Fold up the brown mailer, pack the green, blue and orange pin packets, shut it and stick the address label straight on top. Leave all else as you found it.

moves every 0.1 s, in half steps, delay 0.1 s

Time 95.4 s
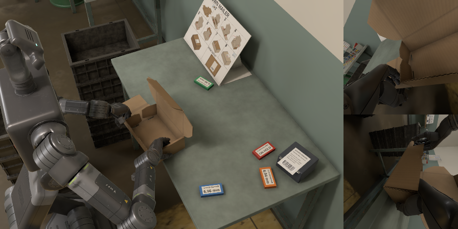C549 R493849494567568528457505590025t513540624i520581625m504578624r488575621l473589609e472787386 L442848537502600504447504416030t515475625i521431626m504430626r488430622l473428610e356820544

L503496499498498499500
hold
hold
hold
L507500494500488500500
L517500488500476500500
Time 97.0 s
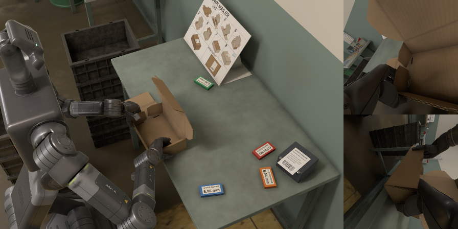C549 R494849494568568527459506591025t513537625i521579625m505575624r488576621l473589609e472788386 L453847539501600503456503410033t514478625i521431626m504430626r488430622l473428610e369822538

L512500512
Rm500501500 L501498512500508500500
Rt502513496 L472490536501526498500t502495500
Rm499501500r500501500 L447480561502550496500
L449470571495560487500
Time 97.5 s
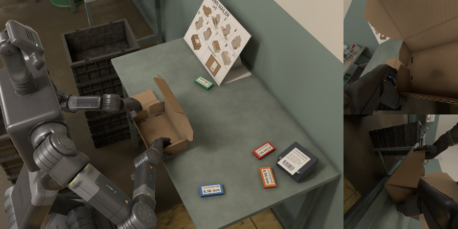C549 R494849494568569527459506591025t512538624i521580625m505576624r488575621l473589609e472788387 L452846545502600503442504419030t516475624i521431626m504430626r488430622l473428610e366820545

Ri500496500m500497500r500499500 L466466568487560476500t499500500e384412627
Rm500496500 L484464563480558471500t499502500
Ri499496500 L493464558478558472500
Rt503510497 L506466545485562475500
L519470531496562480500
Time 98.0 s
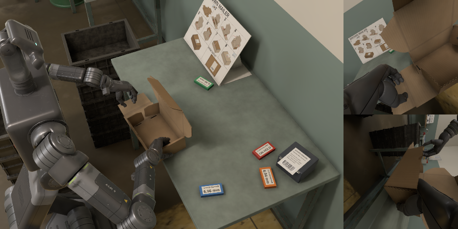C549 R493849494568568528458505590024t512540624i521580626m504577625r488574621l473589609e472787386 L447838561520597486410512458029t515475624i521431626m504430626r488430622l473428610e340798575

L528474520504562482500
L533476515508562484500
L530480512509556486500
L527482513508548488500
L525484507507544490500
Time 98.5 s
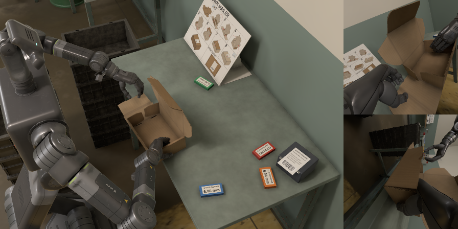C549 R493849494567568528457505590024t512539624i521580626m504577625r488574621l473589609e472787386 L453832564523595478404525509030t515475624i521431626m504430626r488430622l473428610e345774594

L529486496505548489500
L531490477501556487500
L533494453498562486500
L532498436496566485500
L532500427493566486500
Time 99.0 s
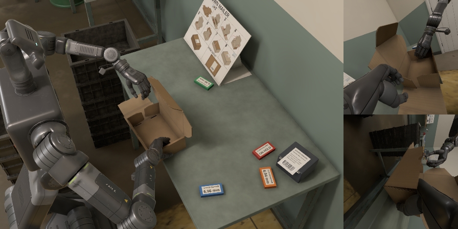C549 R493849494567568528457505590024t512539624i521580626m504577625r488574621l473589609e472787386 L461829557520593468425536556030t515475624i521431626m504430626r488430622l473428610e360781593

L530500426492566488500
L519500449495546491500
L508498477
Rt504510497r500501500
hold
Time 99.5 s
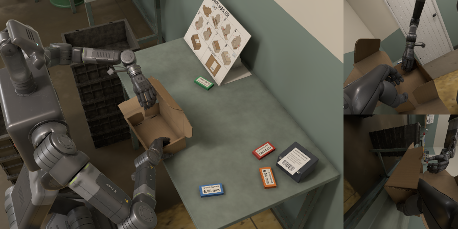C549 R493849494567569528457505590024t512539624i521580626m504577625r488574621l473589609e472787386 L465829546514590459450542575030t515475624i521431626m504430626r488430622l473428610e373789588

L498500499500500500500
hold
hold
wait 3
L499498497
hold
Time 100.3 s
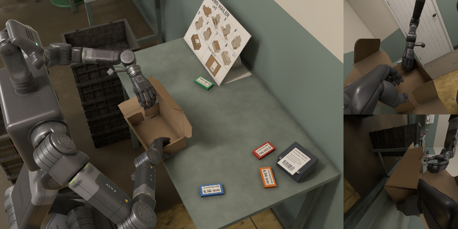C549 R493849494567569528457505590024t512539624i521580626m504577625r488575621l473589609e472787386 L465830546514590459450542575030t515475624i521431626m504430626r488430622l473428610e373789588

hold
hold
R502502496500504500500 L501498498
R503502495500508500500 L502498496
R503502495501512498500 L503498495
R503502495501512498500 L503498495
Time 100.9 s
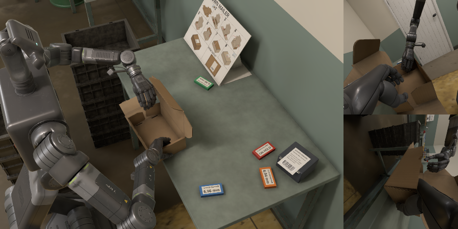C549 R494849494568569526460505592024t512540624i521580626m504577625r488575621l473589609e472788386 L465829546514590459449542575030t515475624i521431626m504430626r488430622l473428610e373789588

R502502496499512497500 L503498495
R502502496498510499500
R500502496500506500500
L501498498
hold
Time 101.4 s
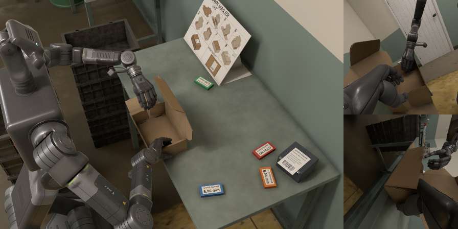C549 R494849493570569521467505594024t513540624i521580626m504577625r488575621l473589609e469791386 L466829545514590459449542575030t515475624i521431626m504430626r488430622l473428610e373789588

Rm501496498r500499500
hold
Lt504499500i501496500m500499500
Lt527487498i502478500m499488503r500495501l499499500
Lt547466486i503455493m499458502r498476502l496489499
Lt548448469i505438477m500439492r496447492l492476495
Lt523439457i504452477m501432475r495436478l489459484
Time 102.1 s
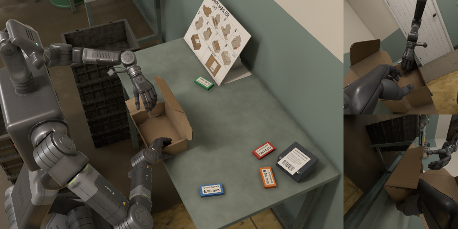C549 R494849493570569520467505594024t513540624i521580626m505577624r488574621l473589609e469791386 L466829545514590459449542575040t551457619i523399624m503405630r487416624l471422609e374789588

Lt497449460i502474483r497454478l492464481
Lt485469476i501491492l495474481
Lt488487490i501494493m500494493r500491491
Lt494495497i501495494m500497497l499494494
L503518493500498500500
